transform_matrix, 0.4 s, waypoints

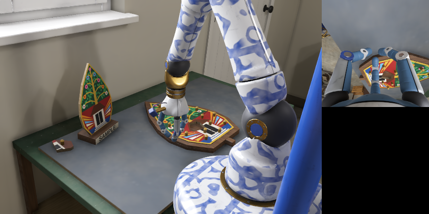R 396 -119 92, -1 -3 -100, 76 -64 1, 18, tips 0 -18 146, 14 8 145, -15 8 145. Base. Camera -137 612 653, 56 -69 -45, -76 -65 6
matrix: 0.645 0.765 -0.010 0.396 0.764 -0.645 -0.028 -0.119 -0.028 0.010 -1.000 0.092; gripper: 0.018; thumb: 0.000 -0.018 0.146; index: 0.014 0.008 0.145; middle: -0.015 0.008 0.145
base: 0.000 0.000 0.000

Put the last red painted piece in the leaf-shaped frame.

matrix: 0.836 0.549 -0.013 0.472 0.548 -0.835 -0.048 0.010 -0.037 0.032 -0.999 0.091; gripper: 0.023; thumb: 0.000 -0.020 0.147; index: 0.017 0.010 0.147; middle: -0.017 0.009 0.147
